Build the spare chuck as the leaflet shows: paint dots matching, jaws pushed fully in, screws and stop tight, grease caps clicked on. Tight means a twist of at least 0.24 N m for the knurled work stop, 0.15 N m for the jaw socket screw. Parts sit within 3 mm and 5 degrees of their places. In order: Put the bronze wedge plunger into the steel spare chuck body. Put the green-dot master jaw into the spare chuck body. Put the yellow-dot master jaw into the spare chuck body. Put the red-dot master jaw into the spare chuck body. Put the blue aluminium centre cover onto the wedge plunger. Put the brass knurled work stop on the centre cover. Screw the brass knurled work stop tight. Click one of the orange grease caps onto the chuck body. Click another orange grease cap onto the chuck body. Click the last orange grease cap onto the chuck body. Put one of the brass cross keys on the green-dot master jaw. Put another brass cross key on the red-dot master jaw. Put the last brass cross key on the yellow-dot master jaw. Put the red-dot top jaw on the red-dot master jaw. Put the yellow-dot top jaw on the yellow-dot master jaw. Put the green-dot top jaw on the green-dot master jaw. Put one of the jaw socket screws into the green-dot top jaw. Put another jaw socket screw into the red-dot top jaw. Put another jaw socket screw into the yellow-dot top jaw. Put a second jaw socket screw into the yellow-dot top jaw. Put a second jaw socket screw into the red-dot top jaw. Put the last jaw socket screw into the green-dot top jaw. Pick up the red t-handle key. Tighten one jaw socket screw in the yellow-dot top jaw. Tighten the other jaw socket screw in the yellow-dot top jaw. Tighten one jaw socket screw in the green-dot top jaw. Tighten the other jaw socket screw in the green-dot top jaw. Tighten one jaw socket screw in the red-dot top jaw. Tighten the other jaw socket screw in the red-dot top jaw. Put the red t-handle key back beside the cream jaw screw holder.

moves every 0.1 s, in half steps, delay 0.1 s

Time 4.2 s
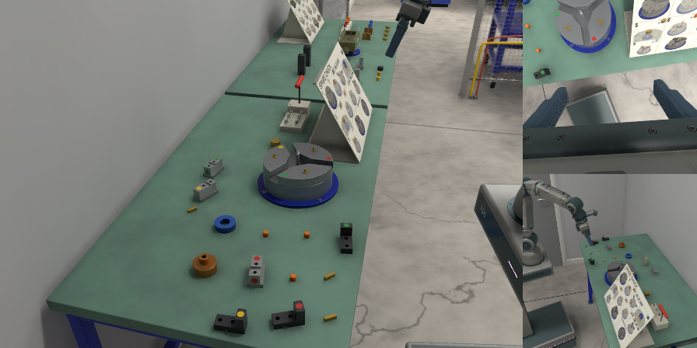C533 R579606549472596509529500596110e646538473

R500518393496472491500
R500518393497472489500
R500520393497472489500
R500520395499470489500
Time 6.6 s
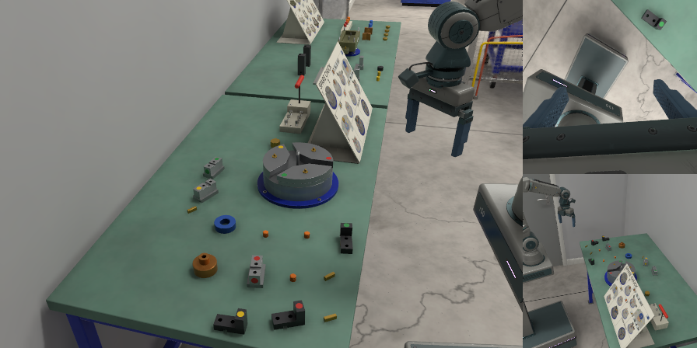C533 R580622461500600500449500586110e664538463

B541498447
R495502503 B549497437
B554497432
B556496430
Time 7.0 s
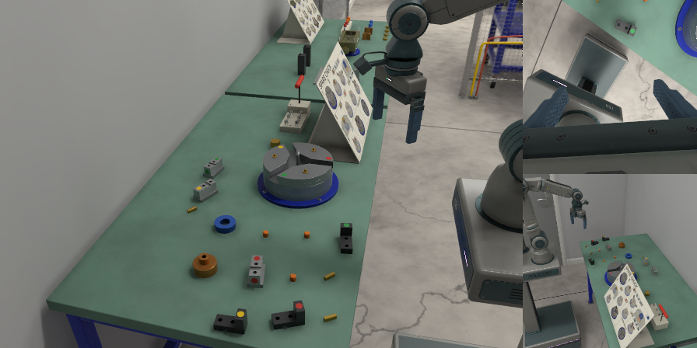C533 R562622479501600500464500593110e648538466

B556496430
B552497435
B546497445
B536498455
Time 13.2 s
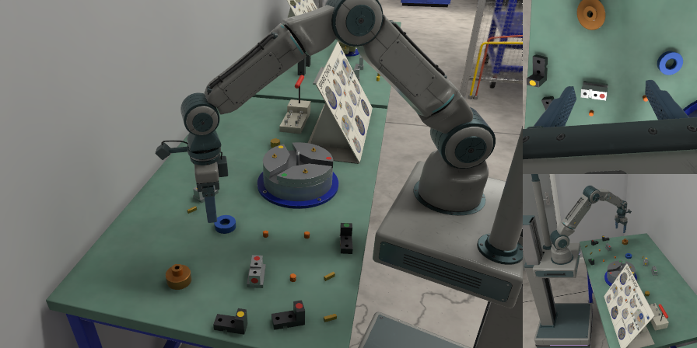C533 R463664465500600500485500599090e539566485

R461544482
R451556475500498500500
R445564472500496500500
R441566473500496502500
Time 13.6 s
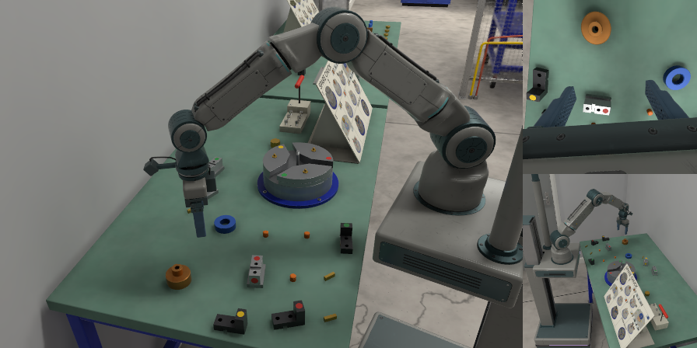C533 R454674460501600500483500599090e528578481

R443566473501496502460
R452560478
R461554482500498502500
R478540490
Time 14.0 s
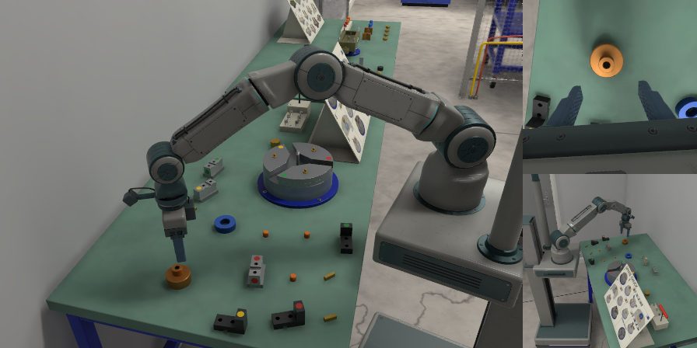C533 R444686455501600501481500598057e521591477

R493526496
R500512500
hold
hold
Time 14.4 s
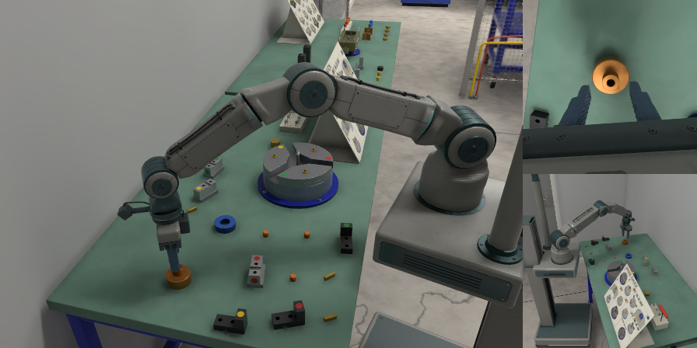C533 R441693453500600500481500598050e518597476

hold
R500508500
R500520500
R500532500
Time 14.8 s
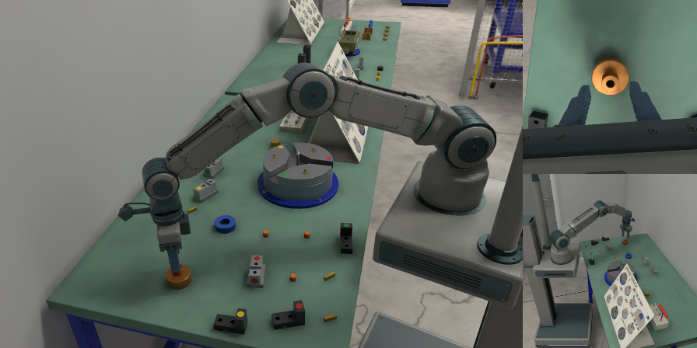C533 R441694454500600500481500598050e518597476

R500536500
R500532500
R500524502
hold
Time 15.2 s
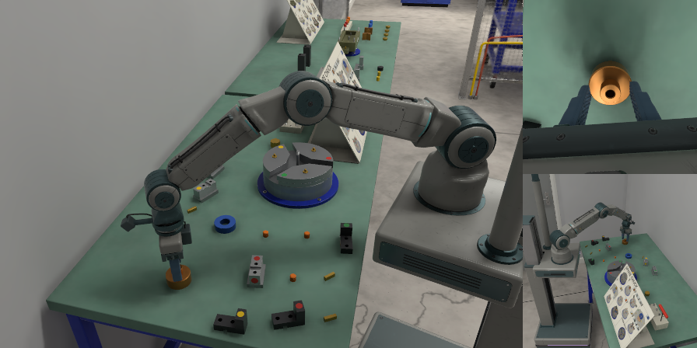C533 R441701454500600500481500598050e517602476

R500502500
R500500500500500500460
R500500500500500500460
R500500500500500500462
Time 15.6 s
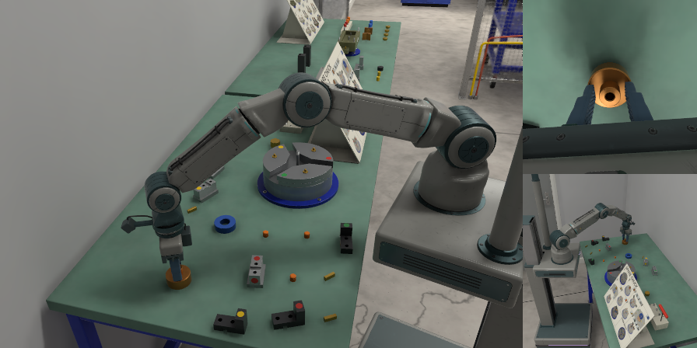C533 R441702454500600500481500598026e516603476

hold
R500498500
R500488500
R503474503
R516458518
R531452539
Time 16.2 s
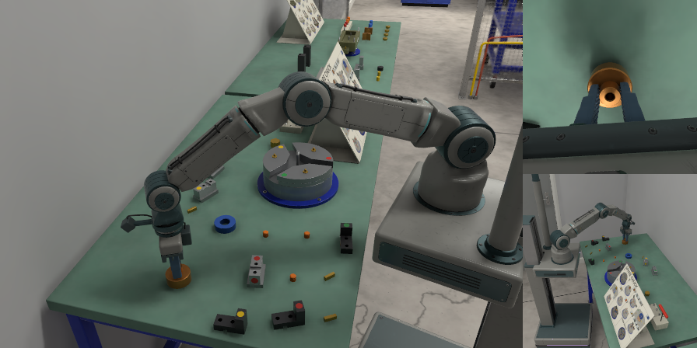C533 R441701454500600500481500598026e517601476

R546454561
R558462572
R563468578500502498500
R565470578
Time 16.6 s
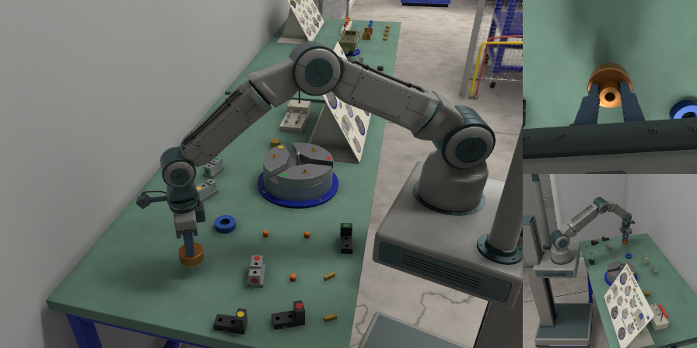C533 R452692468500600500481500598026e525583486

R563470578500502500500
R563470578500502500500
R563470578
R563470578
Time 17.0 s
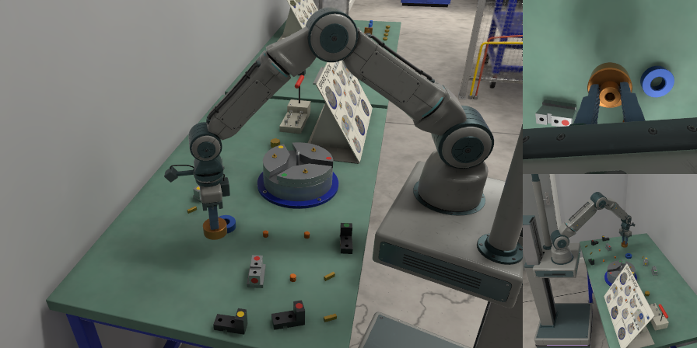C533 R465686485500600500482500598026e535570496

R563470578500502498500
R563470578
R563470578500502500500
R561472577
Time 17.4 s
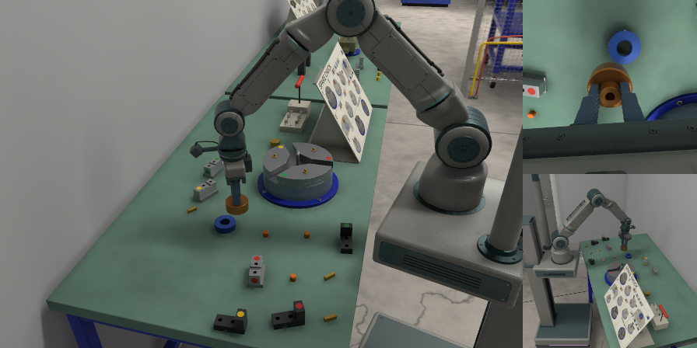C533 R477681500500600500483500599026e542564502

R563472578
R563472576500502498500
R561470575
R561470577
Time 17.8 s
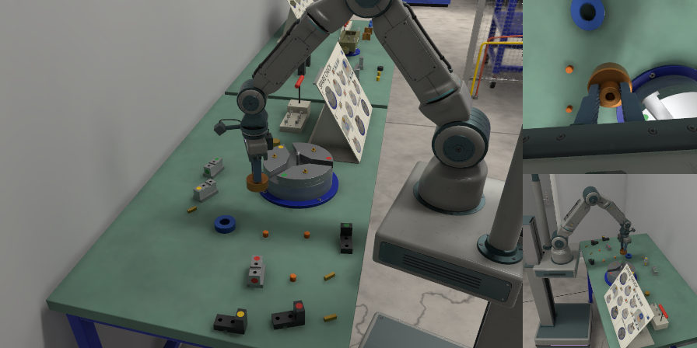C533 R490676517500600500484500599026e554557509

R563470578500502500500
R563472578
R563474576
R561478575
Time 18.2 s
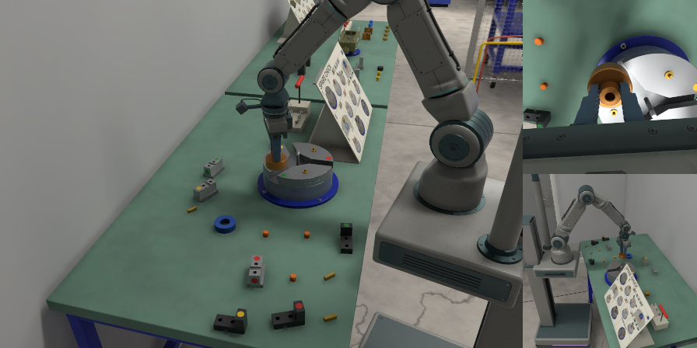C533 R503671534500600500485500599026e564552514

R558484572500502500500
R550494562
R535504542
R517508521
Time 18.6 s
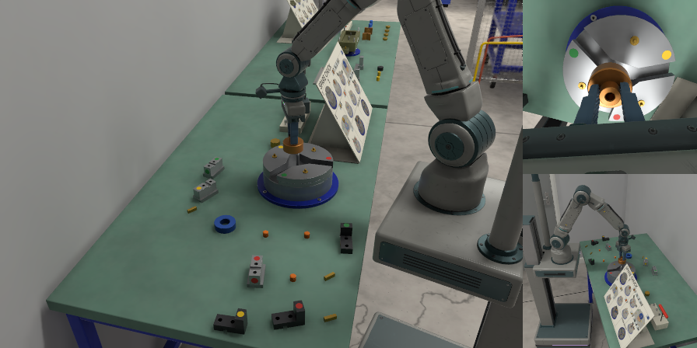C533 R516668551500600500486500599026e572550519

R506504508
hold
hold
R500496498
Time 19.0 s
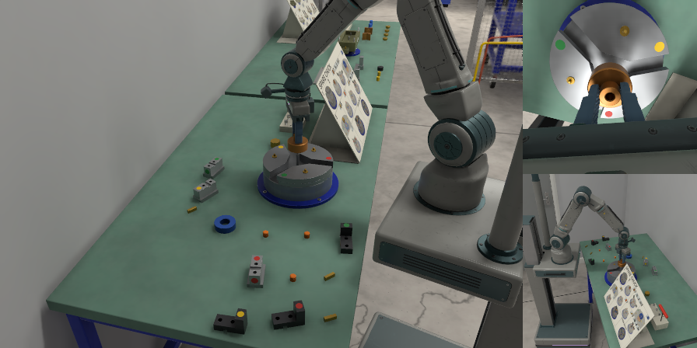C533 R518670553500600500486500599026e572551520

hold
R500502498
R502510499502500500500
R502516499
R500518498
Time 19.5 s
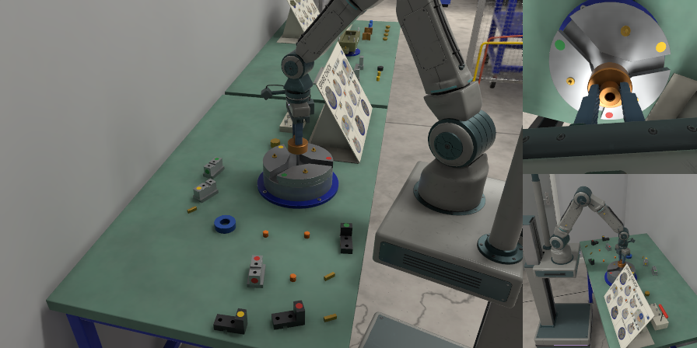C533 R518672553500600500486500599026e571551520

R500526500
R502536500
R502542500
R502538500
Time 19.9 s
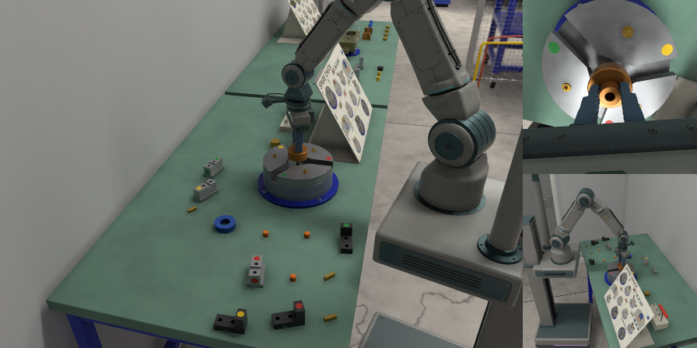C533 R518680553500600501486499599026e567555524

R500528498
R500520498
R500508500
hold
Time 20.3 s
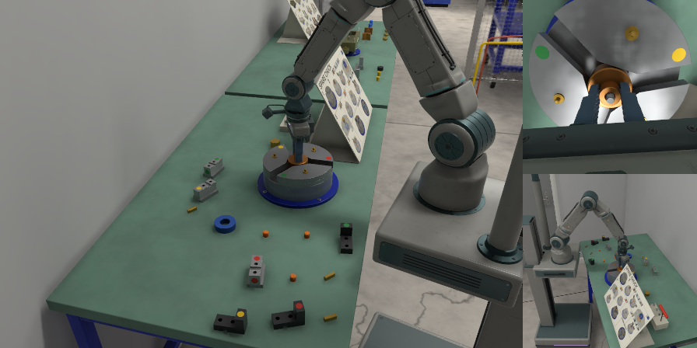C533 R518686553500600500486500599026e564557526

hold
hold
R500500500500500500514
hold
hold
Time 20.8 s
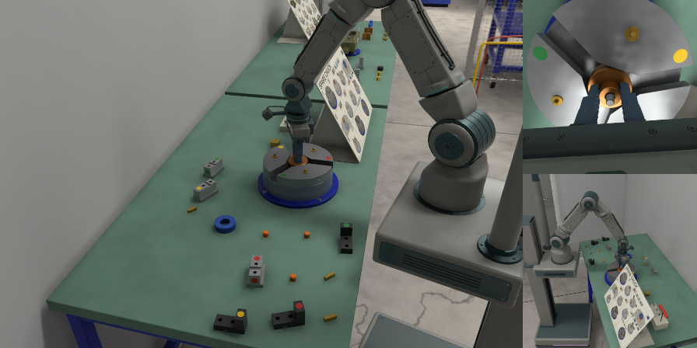C533 R518687553500600501486499599038e564558526

hold
R502494499
R502482499
R491466504500496500510
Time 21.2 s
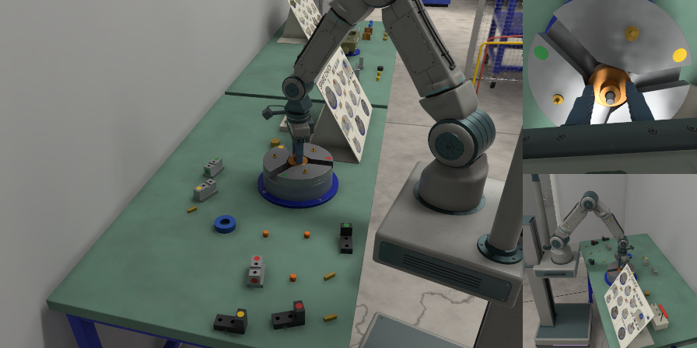C533 R518686553500600500486500599040e564557526

R471454509500488500500
R446462517500478500500
R421484525500468498500
R406504530500462498500
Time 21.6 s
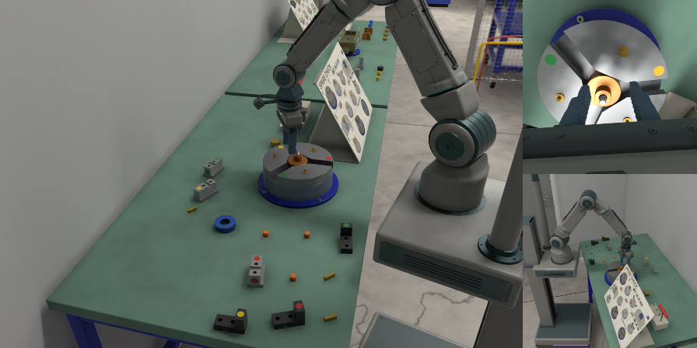C533 R510678555500600501474499597050e565556525

R401516533500460500500
R403520531500460502500
R403522531500460500500
R403524531500460500500
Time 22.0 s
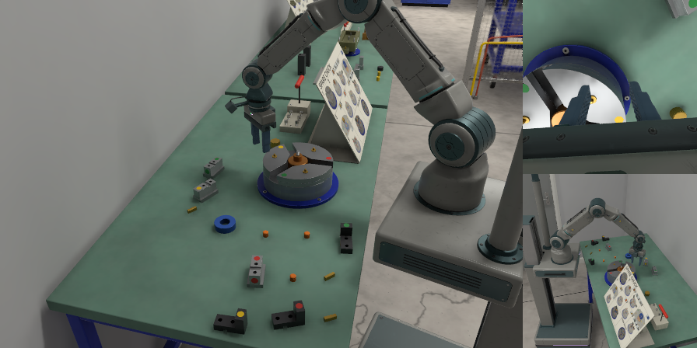C533 R488681562500600500446500584050e554568532

R403524531500460502500
R403524531500460502500
R403526531502460500500
R408526528502462500500
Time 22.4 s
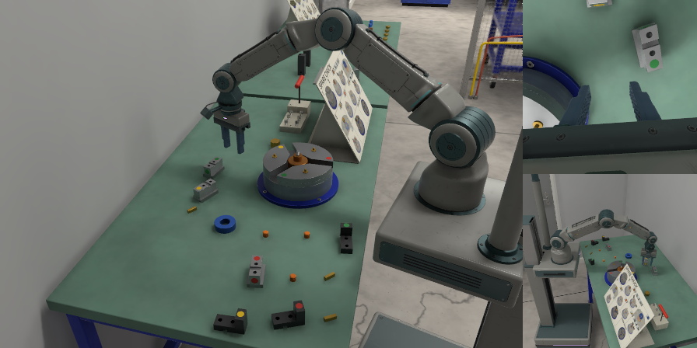C533 R464687569501600500421501562050e539592539

R417526526501466502500
R441526520501476502500
R473528510
R491522502500496502500
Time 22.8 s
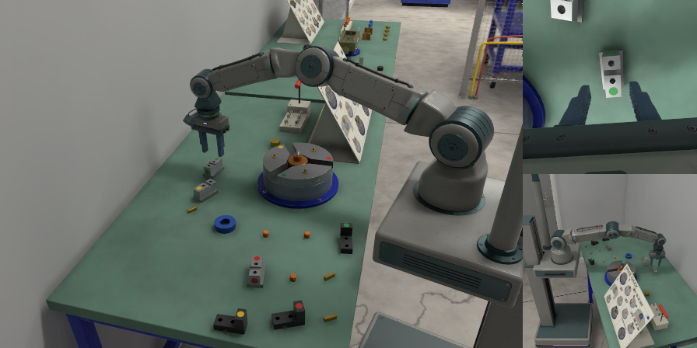C533 R452692573500600500412500547050e530609539

hold
hold
hold
hold
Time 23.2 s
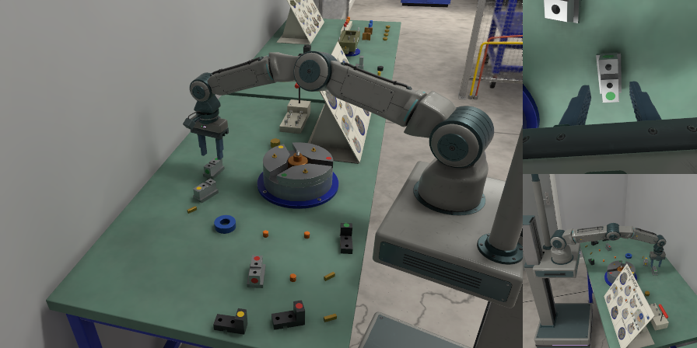C533 R451694573500600500411500546050e530612539

R500508500500502500500
R502518500
R502528500500504500500
R501534502
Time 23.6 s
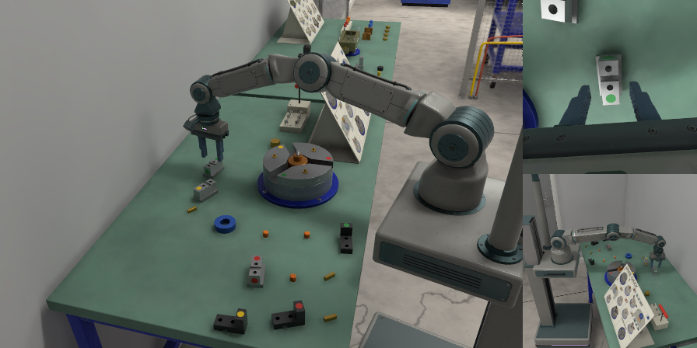C533 R452697573500600500412500548050e529614539

R500530502500502500500
R500520500
R500510500
hold
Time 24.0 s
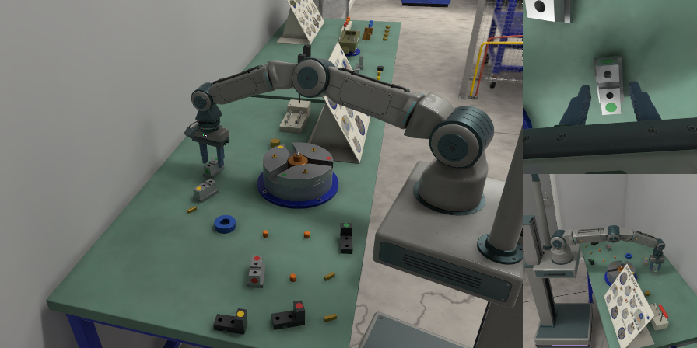C533 R452702573500600500412500548050e529617539

hold
R500500498500500500460
R500500498500500500460
R500498500500500500460
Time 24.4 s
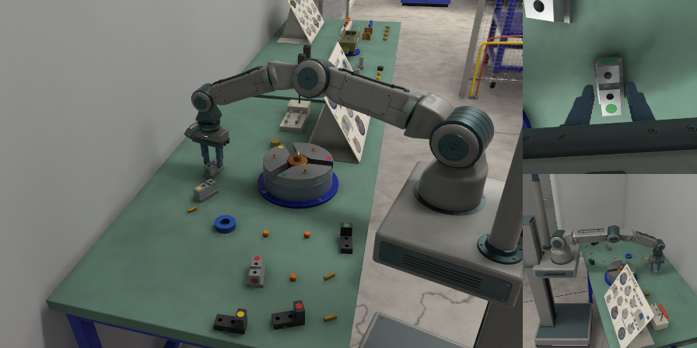C533 R452702573500600500412500548026e529617539

hold
hold
R500486500
R502472499
R509446490500502500500
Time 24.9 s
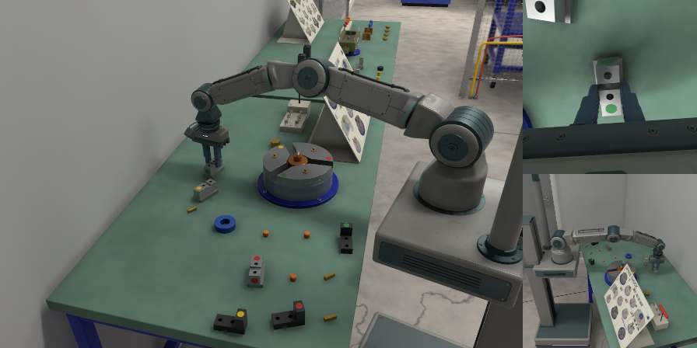C533 R452701573500600500412500548026e529617539

R520428476500506500500
R538432454500508500500
R558448434500512500500
R565458424500514500500
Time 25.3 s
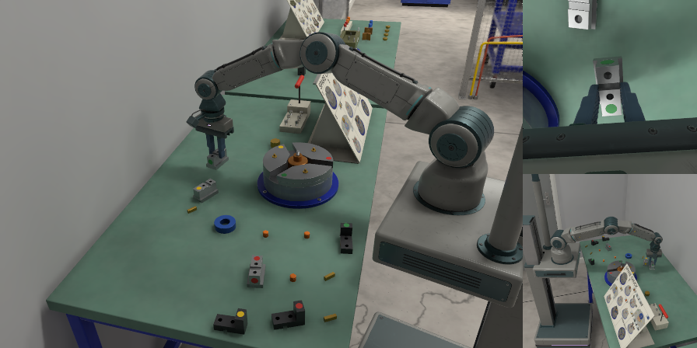C533 R458689566500600500415500552026e533600538

R565460422500514500500
R565460422500514500500
R567460424499514498500
R565460424499514498500
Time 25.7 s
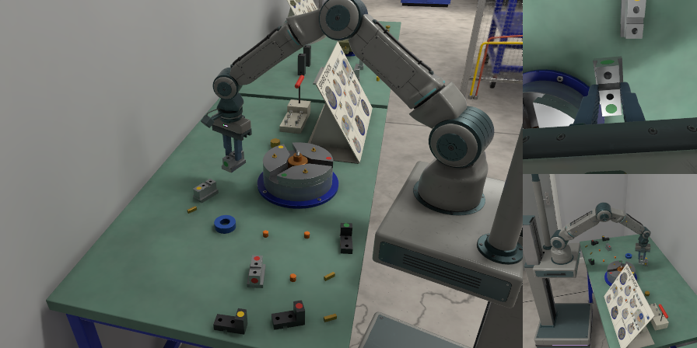C533 R472681549499600501421499561026e544577532

R565464424500514500500
R565474422500514500500
R562490425500512500500
R544522449498508500500
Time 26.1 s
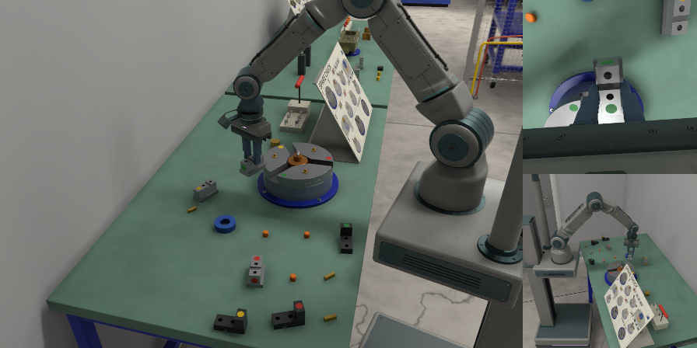C533 R488676531499600501429499570026e555560519

R523550473499504498500
R508550492
R501534496500502500500
R500512498
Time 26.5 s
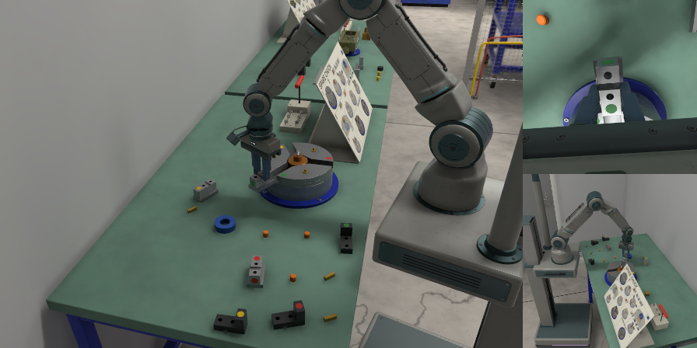C533 R491686527500600500430500572026e551563519

R502500500500500500500
hold
R500496500
hold
R503496503
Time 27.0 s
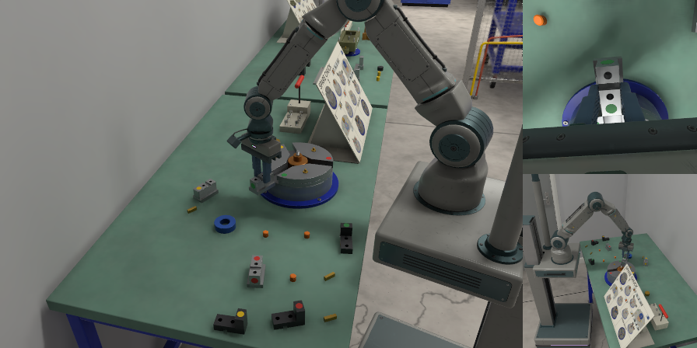C533 R492687527500600500430500572026e551563520

R509494506
R512494509
R510496509
R510496509
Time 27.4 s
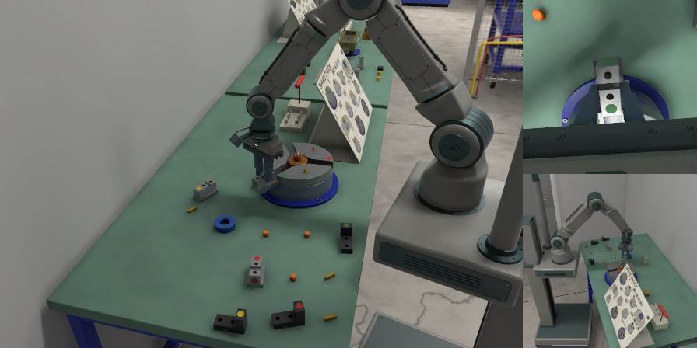C533 R493687529500600500430500572026e552562520

R508496508
hold
hold
hold
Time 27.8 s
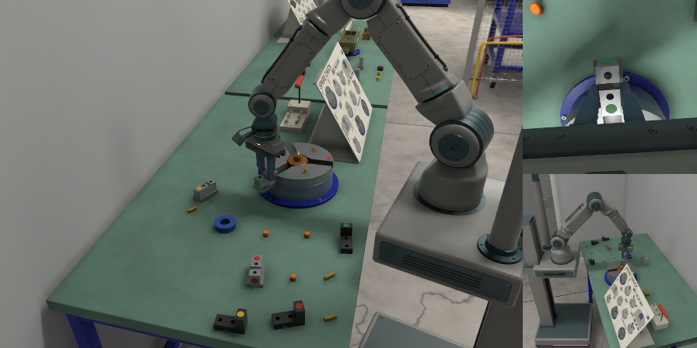C533 R494687530500600500430500572026e553562521

R510494509
R522494520
R533494531
R540496537
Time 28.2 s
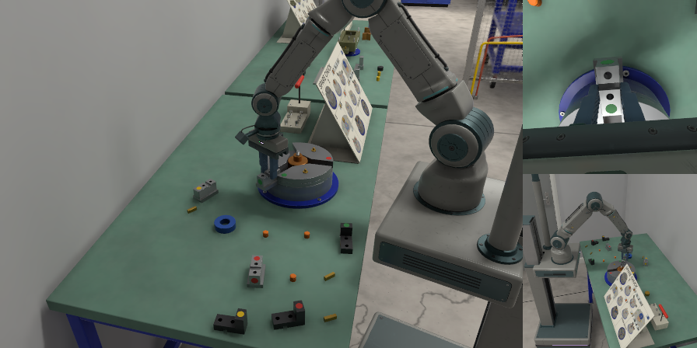C533 R497687533500600500430500572026e554562522

R540494537
R537492534
R529494526
R518494517
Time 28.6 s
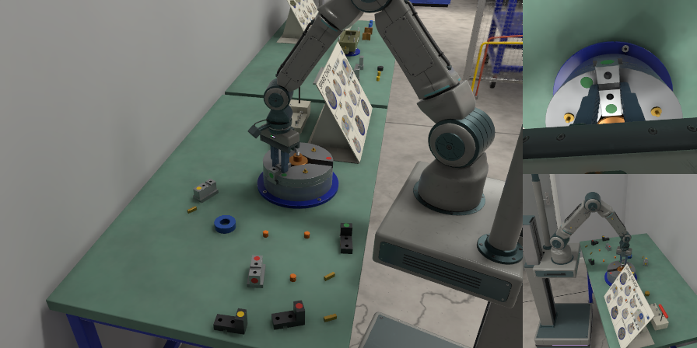C533 R505687541500600500430500572026e559560525

R508494508
R503494503
hold
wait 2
R502498500500500500519
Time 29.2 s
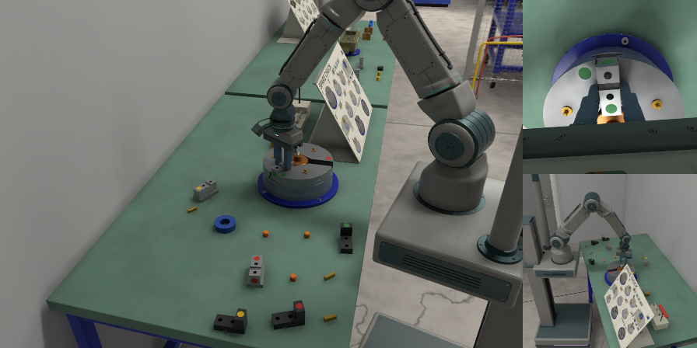C533 R507687542500600500430500572026e560560526

hold
R502500500
hold
R500500500
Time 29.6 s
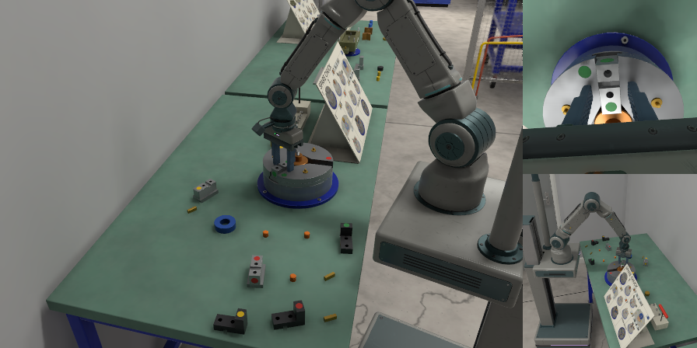C533 R507687542500600500430500572045e561560526

R500488500
R496474499500500500505
R478466498500498500500
R453466498
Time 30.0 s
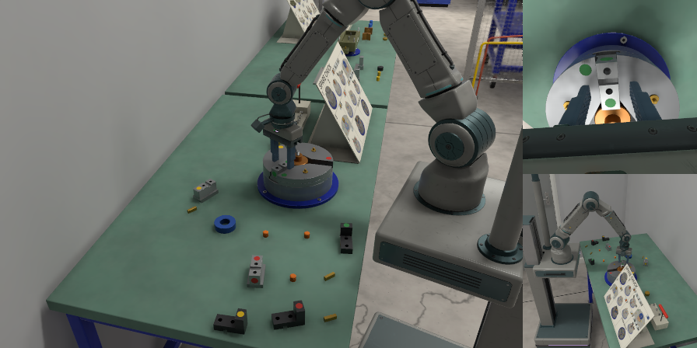C533 R506683542500600500430500572050e562558526

R424482499500498500500
R405500499500496500500
R397512499
R397518499500498500500
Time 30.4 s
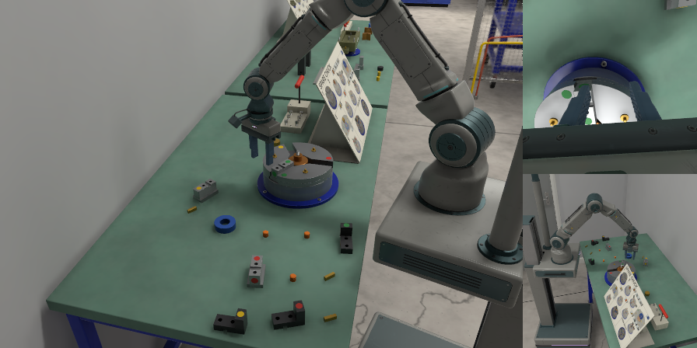C533 R486680542500600500428500570050e552565526

R399524499500496500500
R399528499
R399528499501496502500
R402528498
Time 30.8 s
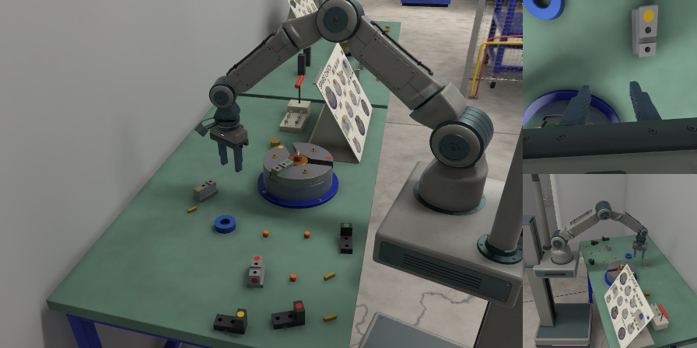C533 R464686541500600500427500568050e537581527

R410528498500498502500
R422528499500498500500
R452528500
R484526500
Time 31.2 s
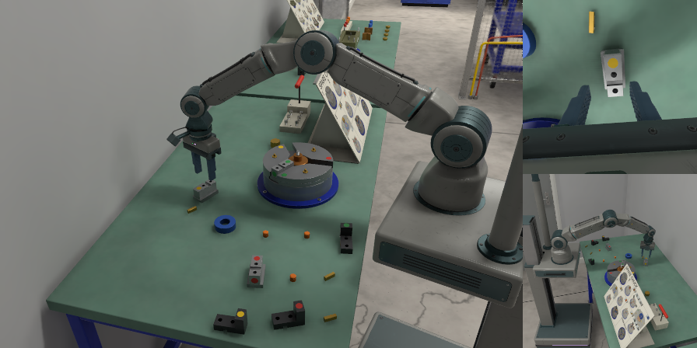C533 R448692540501600500426501567050e526598525

R500516502
hold
hold
hold
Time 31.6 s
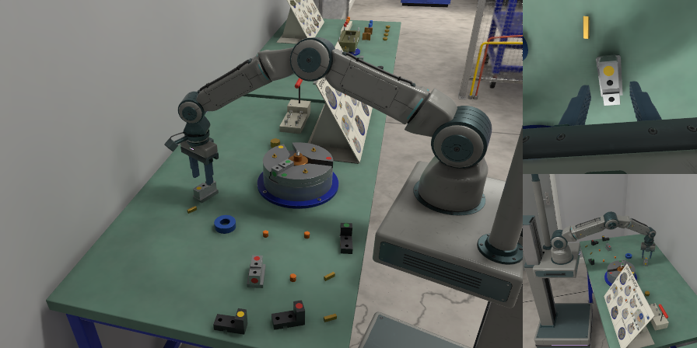C533 R448694541500600500426500567050e526599525

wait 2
R500506500
R500514500
R500526500500498502500
R500532500
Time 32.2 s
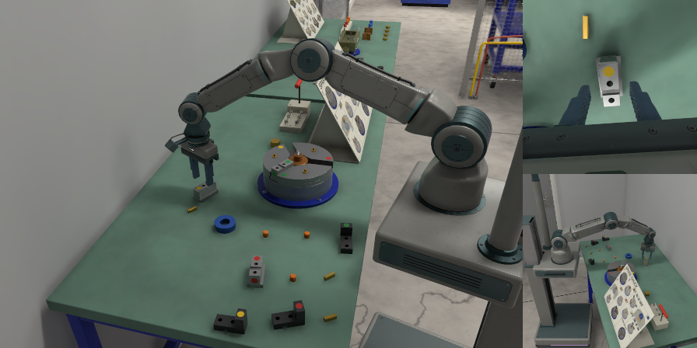C533 R447697541500600500426500567050e526600525

R502528500
R500518500
R500508500
hold
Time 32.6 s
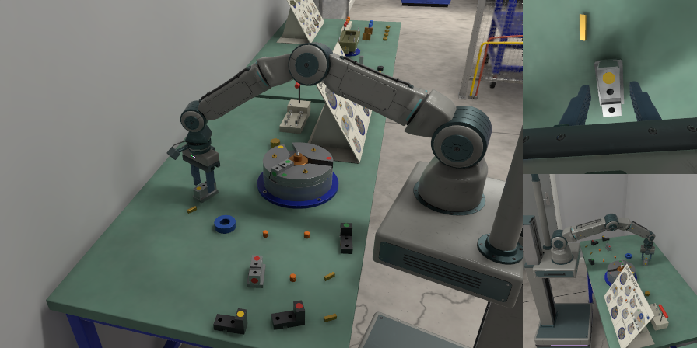C533 R448702541499600500425500566050e525602526

R500500502500500500460
R500500500500500500460
R500500500500500500465
R500500500
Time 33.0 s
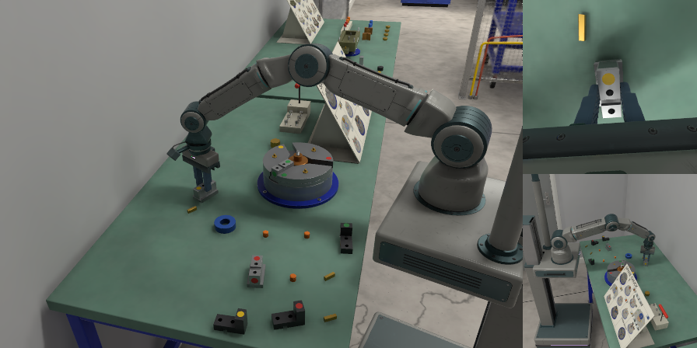C533 R448702541499600500425500566026e525603526

R500498500
R500488500
R502472500
R510448509500496500500
R524432519500490500500
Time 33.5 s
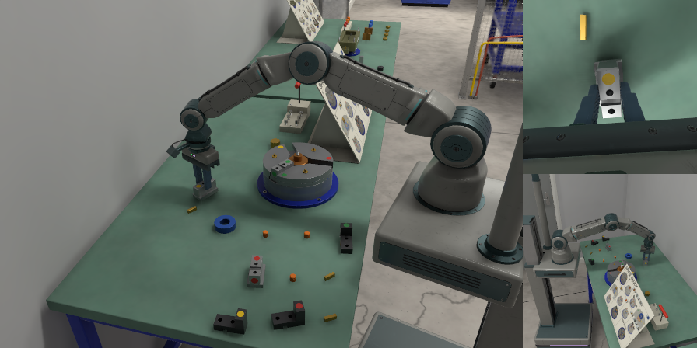C533 R448699541500600500425500566026e525601526

R547430535500480500500
R566442548500470500500
R576452557500464500500e565444545
R578458557500464500500
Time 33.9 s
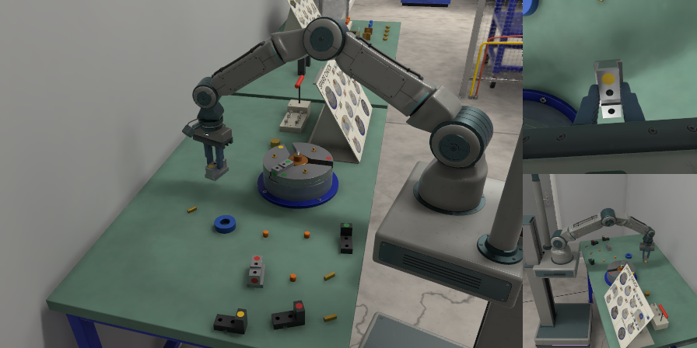C533 R461685551500600500413500549026e538586533

R578458557500466500500
R579456555500464500500
R578458557500464500500
R580462558500464500500
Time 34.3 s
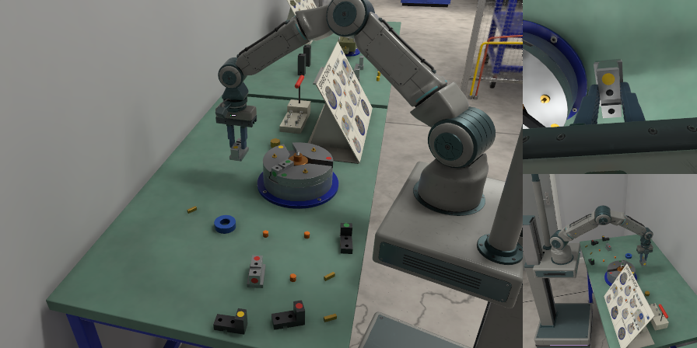C533 R478677564499600500403499523026e552576541

R582468560500464500500
R582474560500464500500
R582482560500464500500
R582490560500462500500
